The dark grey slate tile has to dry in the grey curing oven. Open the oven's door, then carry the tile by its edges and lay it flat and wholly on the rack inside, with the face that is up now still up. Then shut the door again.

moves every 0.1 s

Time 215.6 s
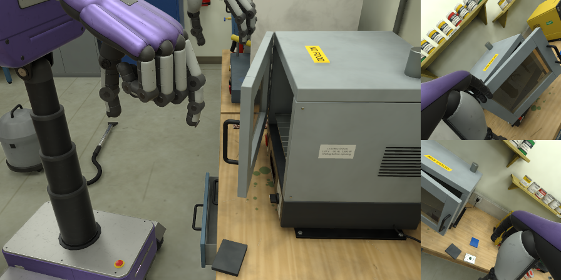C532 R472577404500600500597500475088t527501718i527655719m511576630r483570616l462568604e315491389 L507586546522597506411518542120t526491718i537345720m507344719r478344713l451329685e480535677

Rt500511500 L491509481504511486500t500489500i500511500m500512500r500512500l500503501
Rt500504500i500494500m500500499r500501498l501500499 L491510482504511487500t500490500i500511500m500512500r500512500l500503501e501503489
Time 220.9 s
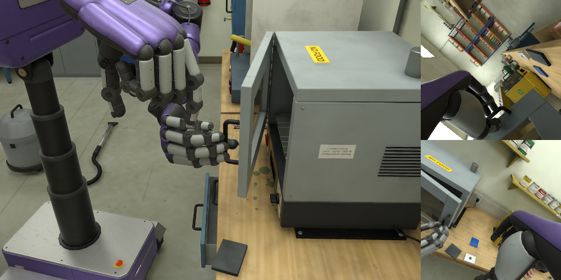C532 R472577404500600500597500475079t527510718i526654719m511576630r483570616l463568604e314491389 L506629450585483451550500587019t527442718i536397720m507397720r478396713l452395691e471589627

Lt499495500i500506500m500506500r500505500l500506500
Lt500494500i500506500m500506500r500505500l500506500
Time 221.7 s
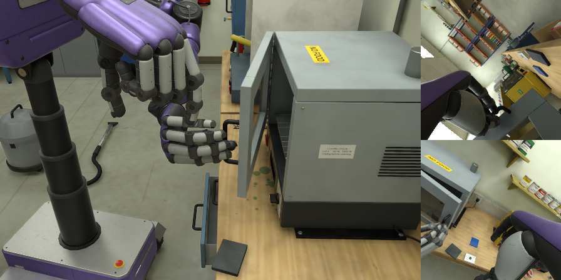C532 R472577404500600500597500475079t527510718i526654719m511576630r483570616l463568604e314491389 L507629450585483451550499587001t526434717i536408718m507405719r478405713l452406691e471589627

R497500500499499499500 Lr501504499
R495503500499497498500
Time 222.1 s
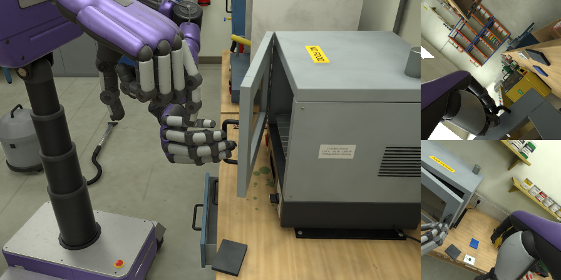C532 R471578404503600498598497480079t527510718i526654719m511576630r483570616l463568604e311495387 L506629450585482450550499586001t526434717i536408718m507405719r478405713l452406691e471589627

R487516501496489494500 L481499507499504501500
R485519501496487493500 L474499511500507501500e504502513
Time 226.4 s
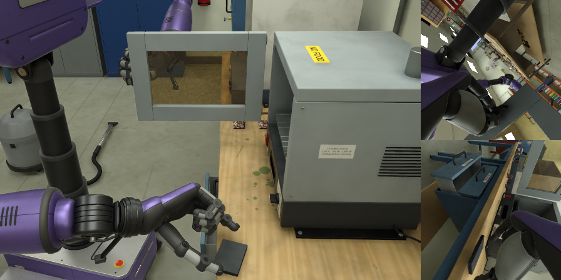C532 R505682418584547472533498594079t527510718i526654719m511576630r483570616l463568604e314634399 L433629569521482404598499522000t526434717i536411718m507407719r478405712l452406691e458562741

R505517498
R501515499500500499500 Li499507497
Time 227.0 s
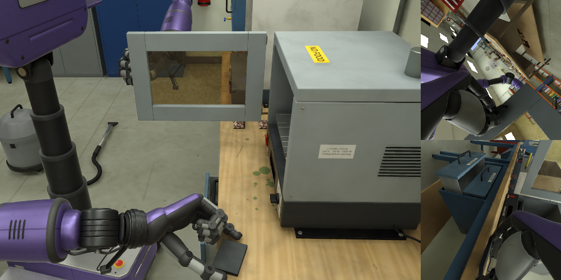C532 R507689417584546472532498595079t523510718i526654719m511576630r483570616l463568604e316639403 L433629569521482404598499522000t526434717i536411717m507407719r479405712l452406691e458562741

Rt504500500
Rt505500500
Rt504504500i500495500
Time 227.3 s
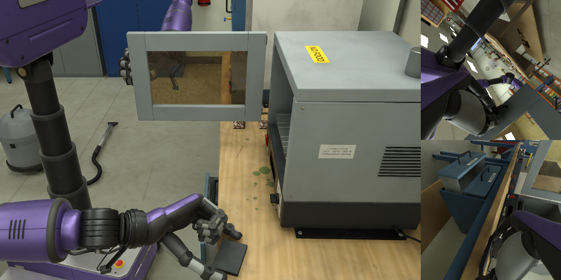C532 R507689417584546472532499595079t523510717i526654719m511576630r483570616l463568604e316639403 L433629569521482404598499522000t526434717i536411717m507407719r479405712l452406691e458562741

R498500500t503506500
R498499500i500494500
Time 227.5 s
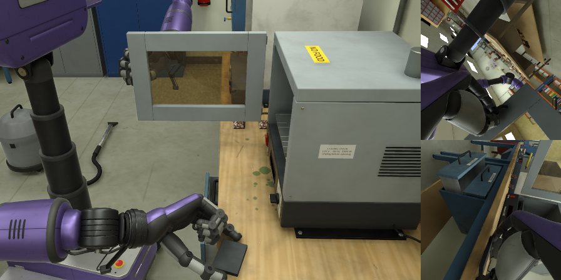C532 R507689417584546472532499595074t523512717i526650719m511576630r483570616l463568604e316638403 L433629569521482404598499522000t526434717i536411717m507407719r479405712l452406691e458562741

R498498500t503506500i500494500
Rt503506500i500495500
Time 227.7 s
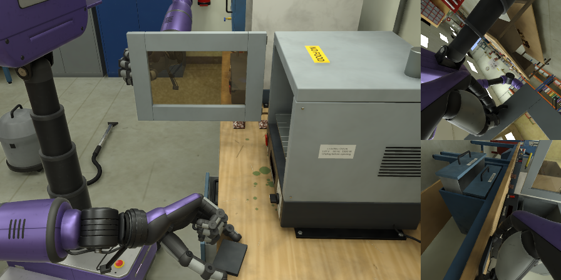C532 R507689417584547472532499595070t524515717i526646719m511576630r483570616l463568604e316638402 L433629569521482404598499522000t526433717i536411717m507407719r479405712l452406691e458562741

Ri500495500
Rt502506500i500495500
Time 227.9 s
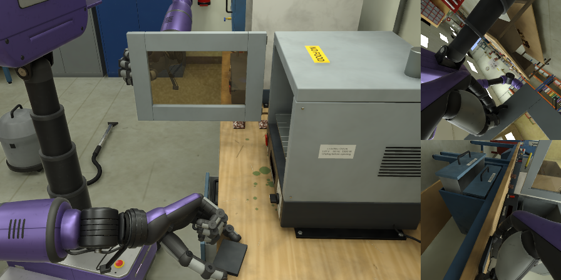C532 R507689417584547472532498595067t524517717i526643719m511576630r483570616l463568604e316638402 L433629569521482404598499522000t526434717i536411717m507407719r479405712l452406691e458562741

Rt502506501i500495500
Rt502501501i500499500
Rt503508500i501492500m500500497r500500498l500500498
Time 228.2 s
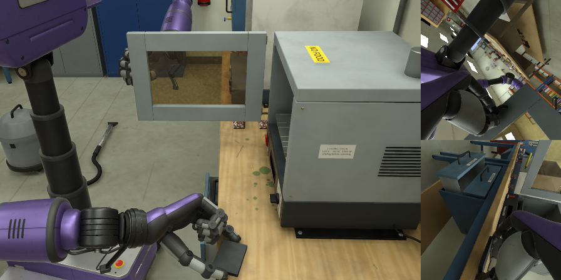C532 R507689417584547472532498595064t524518718i526642719m511576630r483570616l463568604e316638402 L433629569521482404598499522000t526434717i536411717m507407719r479405712l452406691e458562741

Rt503517499i502484499m500499494r500500495l501500495
Rt503525498i502477498r500500495l501501495
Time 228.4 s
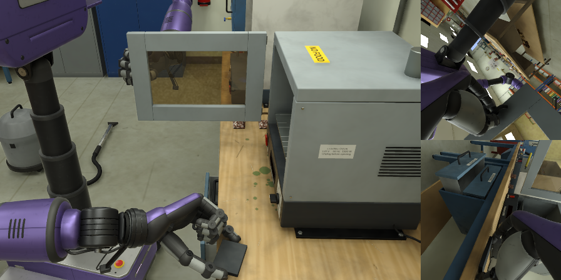C532 R507689417584547472532499595063t524519718i526640719m511576627r483570614l463568602e316638402 L433629569521482404598499522000t526433717i536411717m507407719r479405712l452406691e458562741

Rm500500494r500500495l501501496 Li500506498
Rt503525498i502477497m501500494r500501495l501501496
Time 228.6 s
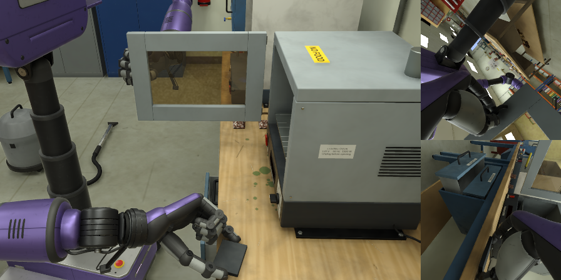C532 R507689417584547472532498595062t524520717i526640719m511575624r483570610l463569599e316638402 L433629569521482404598499522000t526433717i536411717m507407719r479405712l452406691e458562741

Rm501500494r500501495l501501496
R499493501m500500495r500501495l501501496
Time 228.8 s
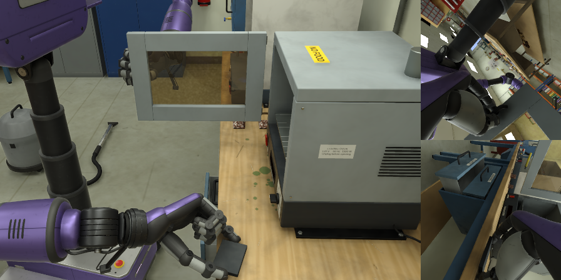C532 R507689417584547472532498595062t524520718i526640719m511575619r483571607l463570596e316638402 L433629569521482404598499522000t526433717i536410718m507407719r479405712l452406691e458562741

R499485503m500500495r499501495l500501496
R502476512500498500500m500500495r499501495l500501496
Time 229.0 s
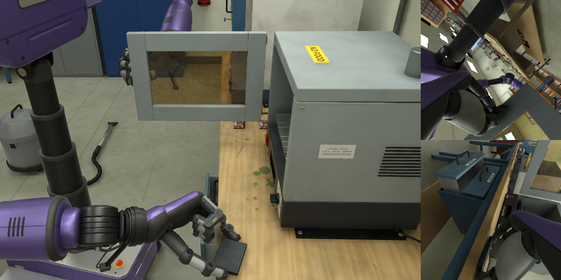C532 R507687418584547472532498595062t526520718i527639719m511576616r483571604l463571594e316637401 L433629569521482404598499522000t526433717i536410718m507407719r479405712l452406691e458562741

R505471523500496500500m500501495r499501496l500501496
R508470535501494500500m500502497r500502497l500501497
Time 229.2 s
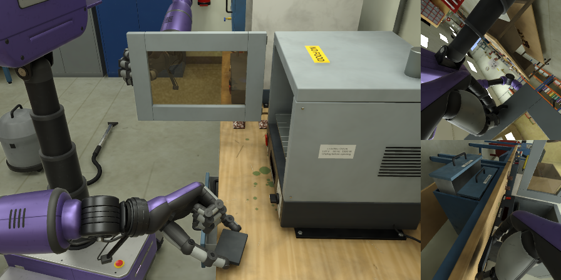C532 R508681423585547475530498596062t526520718i527639719m511576612r483571601l462572591e317636400 L433629569521482404598499522000t526433717i536410718m507407719r479405712l452406691e458562741

R510473542500492500500
R511474545500491500500m500502498r500503498l500501499
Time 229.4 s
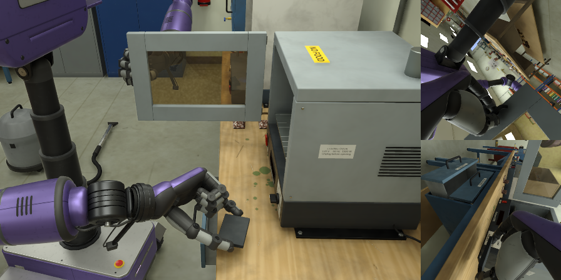C532 R510676432586547479524498597062t526520718i527639719m511577611r483572599l462572590e321635400 L433629569521482404598499522000t526433717i536410718m507407719r479405712l452406691e458562741

R511474545501492499500
R511474546501492499500
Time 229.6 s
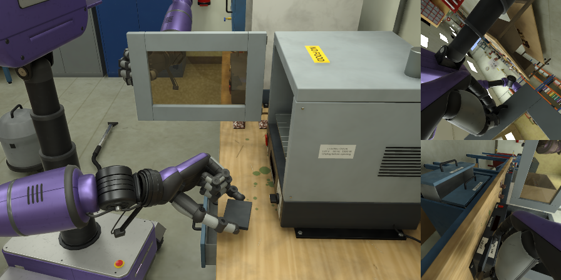C532 R513671442587547484519498598063t526520718i527639719m511579610r483574598l461573589e326635401 L433629569521482404598499522000t526433717i536410718m507407719r479405712l452406691e458562741

R511474546501491499500
R511473546501491500500
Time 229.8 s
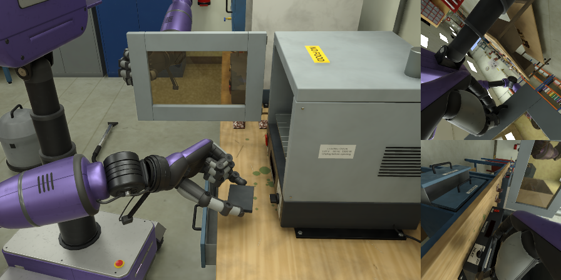C532 R516665452588547490513498599063t526520718i527639719m511579609r483574598l461573589e332636402 L433629569521482404598499522000t526433717i536410718m507407719r479405712l452406691e458562742

R511473544501491500500
R511473545501491499500
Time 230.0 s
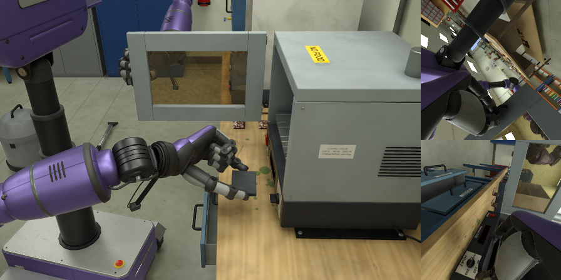C532 R519660462588547495507498600063t526520718i527639719m511579609r483574598l461573589e339636404 L433629569521482404598499522000t526433717i536410718m507407719r479405712l452406691e458562742

R511474545501491499500t500525497r499501499
R511474546501491499500
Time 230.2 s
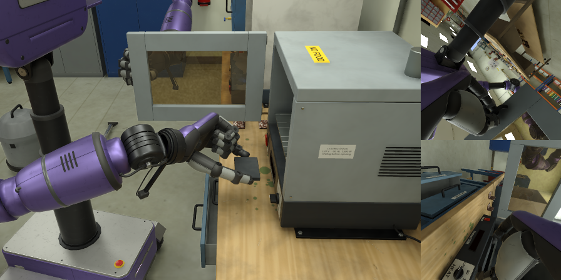C532 R522655473588547500500498600063t526520718i527640719m511579609r483575598l461573589e345636406 L433629569521482404598499522000t526433717i536410718m507407719r479405712l452406691e458562742

R511474545501491500500
R510477541501492500500
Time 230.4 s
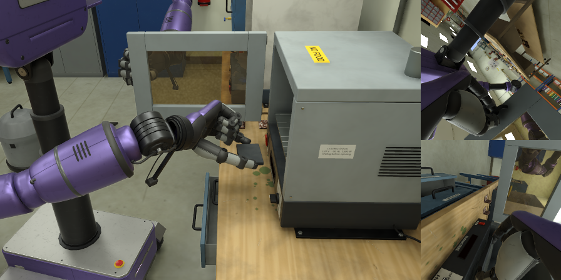C532 R524650483588547506494499600063t526520718i527640719m511579609r482575598l461573589e353635409 L433629569521482404598499522000t526433717i536410718m507407719r479405712l452406691e458562742

R509479535501494499500
R505485526501495499500 Lm500504498
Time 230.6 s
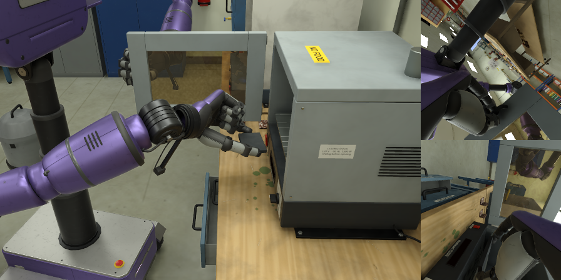C532 R527646491588547510490499599063t526520717i527640719m511579609r482575598l461573589e359635411 L433629569521482404598499522000t526433717i536410718m507407719r479405712l452406691e458562742

R502489517501496499500 L495500501
R501493507
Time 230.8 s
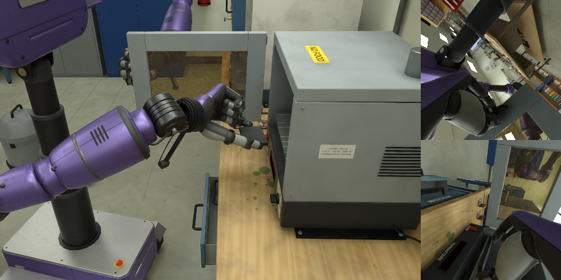C532 R528643495587547512487499599063t526520717i527640719m511579609r482575598l461573589e362634413 L433629569521482404598499522000t526433717i536410718m507407719r479405712l452406691e458562742

R499497502
hold
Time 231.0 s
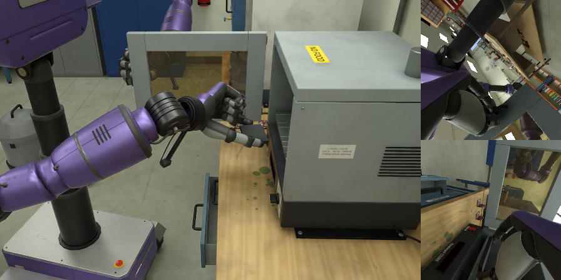C532 R528643496587547513486498599063t526520717i527640719m511579609r482575598l461573589e363634413 L433629569521482404598499522000t526433717i536410718m507407719r479405712l452406691e458562742

hold
Lm500503498
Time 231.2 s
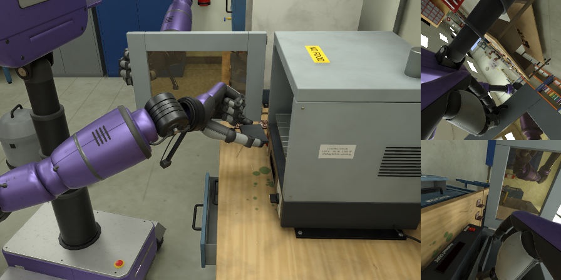C532 R528643496588547513486498599063t526520717i527640719m511579609r482575598l461573589e362635413 L433629569521482404598499522000t526433717i536410718m507407719r479405712l452406691e458562742

hold
R498499500
